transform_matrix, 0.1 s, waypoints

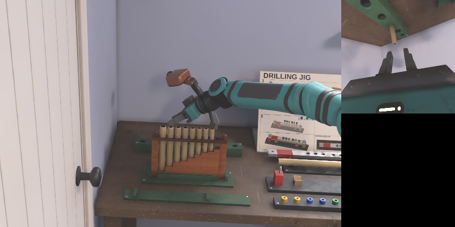R 817 -471 136, 77 -8 -63, 11 99 0, 28. Camera 376 1211 1008, 23 -87 -44, -96 -28 3
matrix: -0.625 0.106 0.774 0.817 0.069 0.994 -0.080 -0.471 -0.778 0.004 -0.629 0.136; gripper: 0.028

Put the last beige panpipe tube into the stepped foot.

matrix: -0.622 0.107 0.776 0.842 0.068 0.994 -0.083 -0.480 -0.780 0.001 -0.626 0.097
